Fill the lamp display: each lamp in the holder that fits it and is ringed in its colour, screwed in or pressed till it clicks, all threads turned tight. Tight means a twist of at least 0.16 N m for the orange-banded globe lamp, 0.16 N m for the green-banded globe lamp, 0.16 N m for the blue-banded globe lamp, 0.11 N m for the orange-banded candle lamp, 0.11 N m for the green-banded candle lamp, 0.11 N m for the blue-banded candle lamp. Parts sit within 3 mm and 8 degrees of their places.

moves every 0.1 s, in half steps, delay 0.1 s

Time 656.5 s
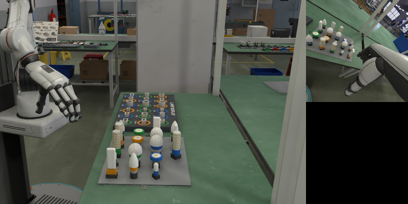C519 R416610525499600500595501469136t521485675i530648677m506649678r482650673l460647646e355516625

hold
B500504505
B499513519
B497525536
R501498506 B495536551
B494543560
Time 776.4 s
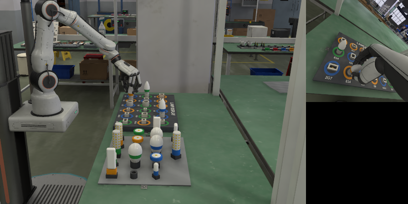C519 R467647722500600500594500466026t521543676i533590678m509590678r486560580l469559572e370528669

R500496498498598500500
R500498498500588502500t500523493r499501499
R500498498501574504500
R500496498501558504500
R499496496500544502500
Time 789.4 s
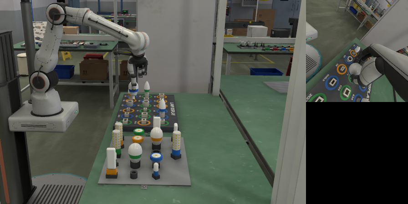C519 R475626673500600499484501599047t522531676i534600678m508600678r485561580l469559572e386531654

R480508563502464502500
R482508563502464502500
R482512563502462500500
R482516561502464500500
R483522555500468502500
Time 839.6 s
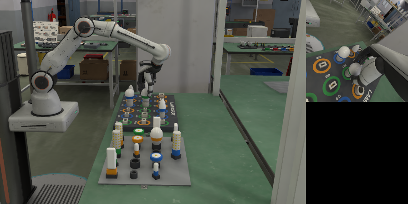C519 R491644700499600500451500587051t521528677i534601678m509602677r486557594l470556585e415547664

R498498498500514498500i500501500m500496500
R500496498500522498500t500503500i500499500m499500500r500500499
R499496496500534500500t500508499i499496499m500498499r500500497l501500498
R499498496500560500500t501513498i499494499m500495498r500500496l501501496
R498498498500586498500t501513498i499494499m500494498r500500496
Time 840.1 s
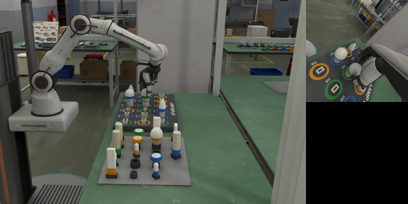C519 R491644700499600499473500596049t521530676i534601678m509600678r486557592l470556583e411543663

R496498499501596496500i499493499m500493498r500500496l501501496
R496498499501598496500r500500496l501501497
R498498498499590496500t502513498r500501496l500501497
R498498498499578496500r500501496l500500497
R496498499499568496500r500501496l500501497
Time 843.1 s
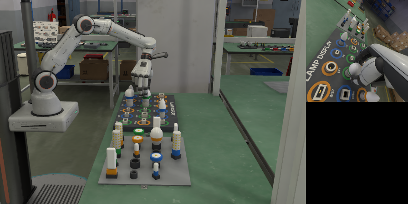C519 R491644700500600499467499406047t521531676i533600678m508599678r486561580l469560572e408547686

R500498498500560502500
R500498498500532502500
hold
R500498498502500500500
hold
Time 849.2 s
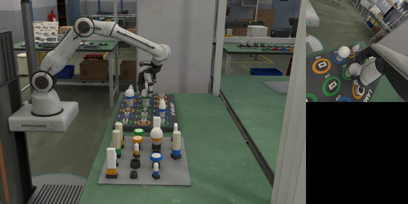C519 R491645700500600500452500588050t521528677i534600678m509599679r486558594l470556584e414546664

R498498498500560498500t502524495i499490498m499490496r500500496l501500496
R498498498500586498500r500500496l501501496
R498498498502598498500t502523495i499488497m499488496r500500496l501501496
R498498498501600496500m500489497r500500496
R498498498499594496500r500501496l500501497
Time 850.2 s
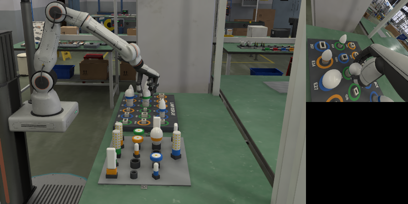C519 R491645700499600500576501565046t520531676i534599678m509598678r486558582l470558574e381529662

R498498500498538498500i498489498r500502499
R498498500498534498500
R498498500500530498500
R498498498500528498500
R498498498498526500500
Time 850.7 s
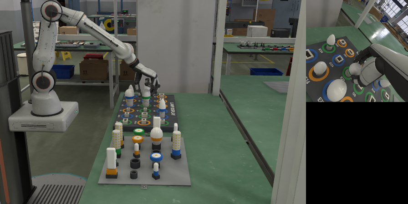C519 R491645700500600500595500532046t520531676i534599678m509599678r486560580l469559573e374528663

R498498500498526500500
R498498500498528500500
R498498498500532500500
R498498498500538500500
R498498498498542500500
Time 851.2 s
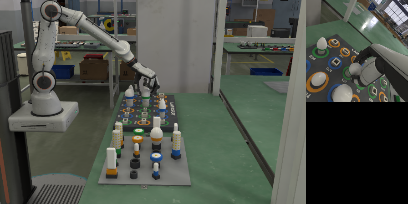C519 R491645700500600500600500505046t520531676i534599678m509599678r486560580l469559573e374528664

R498498500498552500500
R498498500498566500500
R500498498498580500500
R500498498498588500500t504523495r499501499
R500498500498596502500
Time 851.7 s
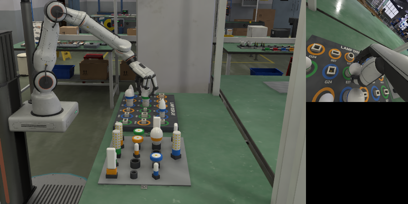C519 R491645700500600500589500455046t520531676i534599678m509598678r486560580l469559573e379529669

R500498500498600502500
R500498500498598502500
R498498500498584502500
R500498500498570502500
R500498498500554502500
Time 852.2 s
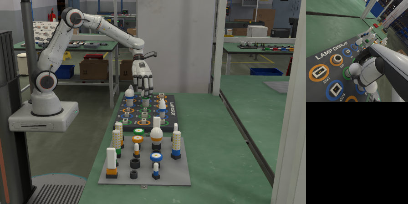C519 R491645700501600499522499403046t520531676i534599678m509598678r485561580l469559573e397539682

R500498498500546502500
R498498498500540502500
R498498498500542502500t507524495
R498498498502542502500
R498498498502542502500
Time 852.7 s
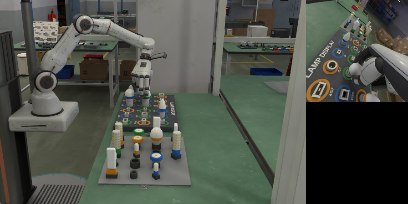C519 R491645700500600498479498402046t518531676i534599678m509599678r485561580l469559573e408547686

R498498498502542502500
R498498498500538502500
R498498500500530502500t510523495
R498498498502488500500t513523495m499488496
hold
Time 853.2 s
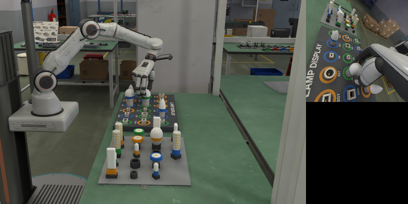C519 R491645700500600498449498414046t515532676i535598678m509599678r485561580l469559573e414551687

hold
R502498498500502500500
hold
Rt505513498i499494499m500494499
R501502496t501501500i500499500m500499500
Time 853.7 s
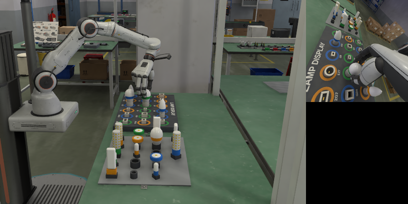C519 R491645700500600499457499410046t519531676i534599678m509599678r485561580l469559573e413551687

Rt500499500i500501500m500501500
R500502498t501499500i500502500m500501500
Rt501499500i500503500m500502500
Rt501498500i500503500m500502500
Rt501495500i500506500m500507499r500498503l501498503
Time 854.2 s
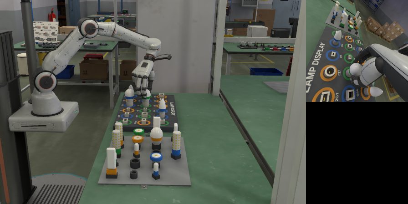C519 R491646700500600499457499410052t519528677i534602678m508601678r485561580l469559573e413551687

Rt501497500m500505500r501495505l500499505
Rt501500500i499503500m500503500r500498508l501496506
Rr500499505l501498507
Rt501501500r500500504l501499506
Rr500500503
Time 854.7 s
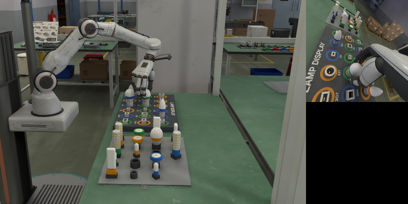C519 R491646700500600499457499410059t521526676i533607678m509607678r486557588l469555581e413551687

Rr500500503l501500502
Rr500500503l501500502
R498496498t500498500i500502500m500502500r500500503
R498478498t500495500i500504500m500505500
R497456494t500496500
R501436474502492500500
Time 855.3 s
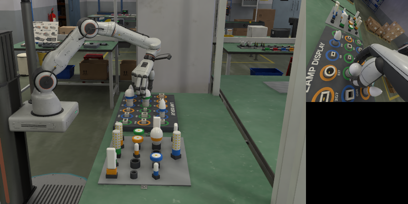C519 R491644700500600499457499410063t521524676i533609678m509609678r486557593l470555585e413550686

R505430449502484500500
R508440422500476500500
R510462406498472500500
R511480398498470500500
R510490396498468500500
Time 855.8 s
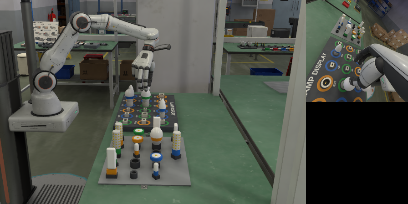C519 R493629685500600500472500404067t521522676i533611678m509611678r486557593l470555585e404542678

R512496393498466500500
R512498395498468498500
R510498394500468498500
R510498396500468498500
R510498394498468498500
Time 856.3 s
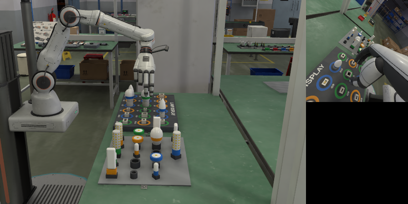C519 R497628657499600500503500400067t521522676i533611678m509612678r486557593l470555585e394534667

R512500393498466498500
R512500395498468498500
R512498393497468496500
R510498396497468496500
R510498396497468496500
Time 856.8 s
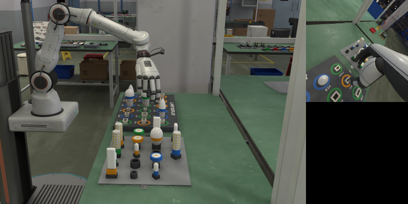C519 R501628629498600500533501406067t521522676i533611678m509612678r486557593l470555585e387531658

R512500395500468498500
R512500393500468498500
R512500393497468496500
R513500397497468496500
R512506395499468496500
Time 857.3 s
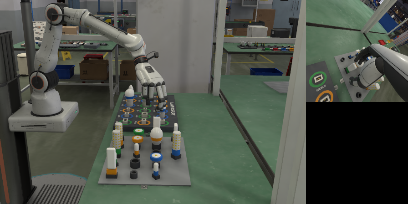C519 R504629600498600500561501421068t521522676i533611678m509612678r486557593l470555585e386531651

R512514395499468496500
R511526412497474496500
R508538426498480498500
R504542455500488498500
R501536480499494496500
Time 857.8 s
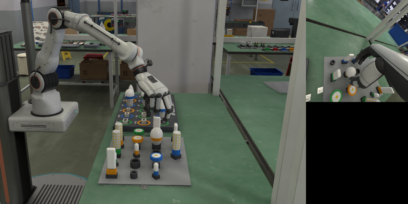C519 R507635575498600500581502441068t521522676i533611678m509612678r486557593l470555585e394536638

R499520496
R498508500
hold
hold
hold
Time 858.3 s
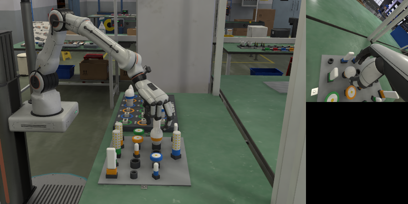C519 R508639573500600500581500442068t521522676i533611678m509612678r486557593l470555585e394537637

hold
R498498502
hold
R498498502
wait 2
R498522502500498500500t500503500i500497500m500497500
R496546503t500506500i500495500m500495500
R496554503500498502500i500495500m500495500
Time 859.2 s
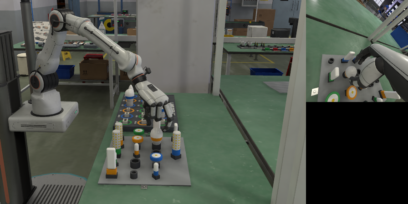C519 R508643574499600500582500443064t521524676i533609678m509610678r486557593l470555585e395537637

R498542500t500504500i500494500m500495500
R498524500t500504500i500494500m500495500
R496510501i500494500m500495500
Rt500504500i500494500m500495500
Rt500498500i500499500m500495500
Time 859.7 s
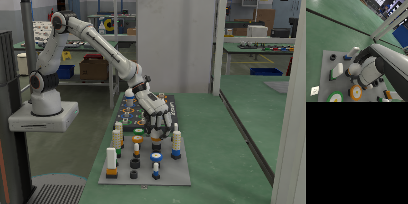C519 R507651574499600500582501443050t521530677i534601679m508602678r486557593l470555585e398539635

Rt500501500i500498500m500499500
Rt501507499i500496499m500498499r500500499l500500498
Rt501514498i499493498m500496498r500500496l500500496
Rt501517497i499492498m500494498r500500496l501500496
R498496502r500500496l501501496
R498482502i499491498m500493498r500500496l501501496
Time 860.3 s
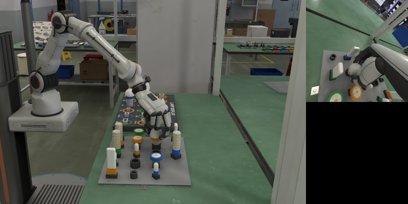C519 R507651574499600500582501443047t521530677i534599678m508599678r486557590l470555581e398539635

R500462500r500501496
R500434500r500501496l500501497
R498414502r500501496l500501497
R499396510500496500500
R499398522500490500500r499501497l500501497
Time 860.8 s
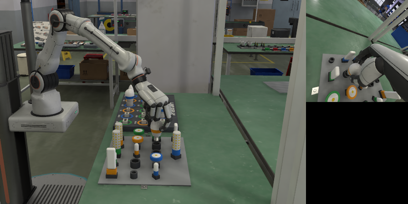C519 R507639574499600500582501443047t521530677i534599678m508599678r486558584l470557576e394536638

R502406542500480500500
R502422560500472500500t502516497m500494498r499502498l500501498
R503444572502466500500
R504462578502462500500
R504482576502464502500r500502499l500501499
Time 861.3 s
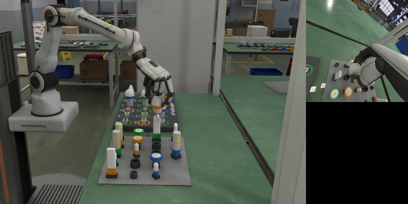C519 R508616586499600499592500461047t521530676i534599678m508599678r486559580l469559573e386532644

R502492576502464502500
R502496578502462500500
R504496578502462500500
R502498578502464500500
R502498578504464499500
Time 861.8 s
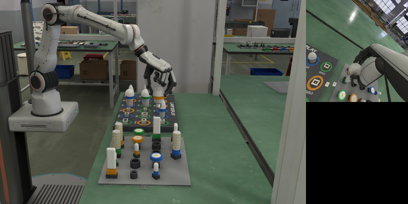C519 R509613607499600498600501494047t521530676i534599678m508599678r486561579l468560572e384531647

R502498576504464499500
R504498576502462500500
R504500576502464502500
R504498578502464502500
R504498578502464500500
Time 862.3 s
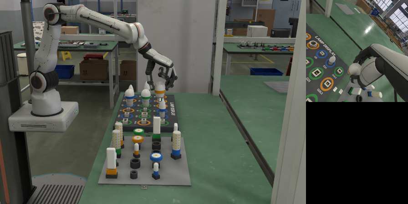C519 R511613628499600498596501528047t521530676i534599678m508599678r486561579l468560572e384531649

R502498578502462500500
R502498574502464500500
R504498576502464502500
R504498576502464502500
R502500576502462500500
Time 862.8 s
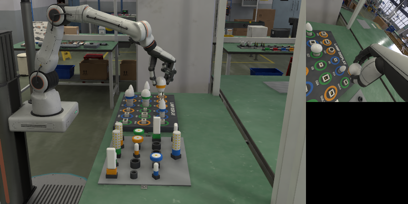C519 R512612648499600498581502559047t521531676i534599678m508599678r486561579l468560572e389532651

R502498574504464499500
R504498574502464502500
R504498576502464502500
R502498578502464500500
R502500574502464500500
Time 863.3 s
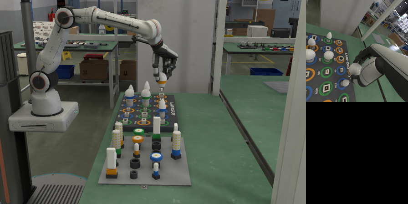C519 R513612669499600498556502583047t521531676i534599678m508599678r486561579l468560572e397535653

R502504574502464500500
R504514574502466502500
R504526574502466502500
R503550570502466500500
R502568562502470500500
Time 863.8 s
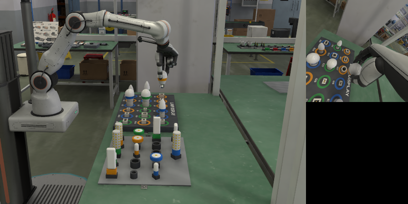C519 R514615690499600498525502597047t521531676i534599678m508599678r486561579l468560572e408542658

R501578540502480500500
R500576518502490500500
R497560504
R498540500
R498518498
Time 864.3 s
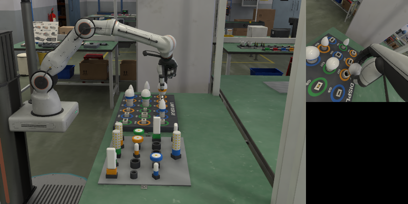C519 R515635700499600499508501600047t521531676i534599678m508599678r486561579l468560572e417548661

hold
hold
hold
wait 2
R497498496
hold
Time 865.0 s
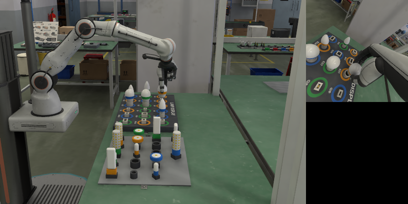C519 R515637700499600499509501600047t521531676i534599678m508599678r486561579l468560572e417548661

hold
hold
R498500498
R498504500498500500500
R498508500
R498508500498500498500
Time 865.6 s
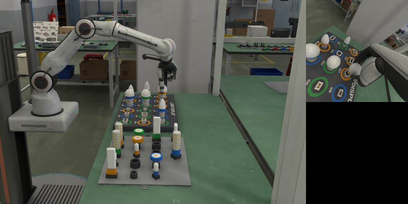C519 R515638700499600499509501600047t521531676i534599678m508599678r486561579l468560572e417548661

R498510498
R498508500
R500510498
R498510498
R498510498
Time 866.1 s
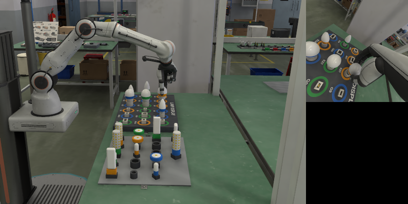C519 R515641700500600498509502600047t521531676i534599678m508599678r486561579l468560572e417549662

R498508498
R498508498
R498504498t500516497
hold
hold
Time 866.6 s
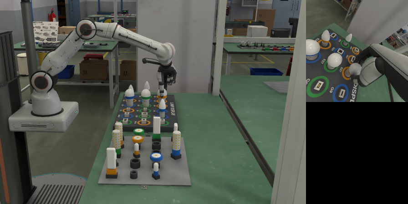C519 R515643700500600498509502600047t521531676i534599678m508599678r486561579l468560572e418549662

R500500498502508500500
R500500498502516500500
R500498498502530500500
R498498498500544500500
R498500498500562500500
